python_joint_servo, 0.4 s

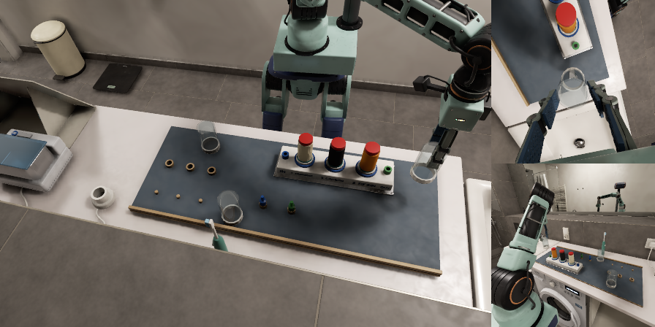R joints -8 45 51 69 -34 80 -26, 511 343 215, 1 1 -100, -99 14 0, 56. Torso joints 419. Base. Camera 1085 81 914, -55 -19 -81, -20 97 -9
arm.servo_j([-0.141, 0.793, 0.896, 1.197, -0.600, 1.404, -0.458])
arm.gripper.move(0.056)
torso.move(0.419)
base.move(0.000, 0.000, 0.000)

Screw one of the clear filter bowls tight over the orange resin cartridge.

arm.servo_j([-0.010, 0.792, 1.096, 1.233, -0.690, 1.495, -1.229])
arm.gripper.move(0.050)
torso.move(0.420)
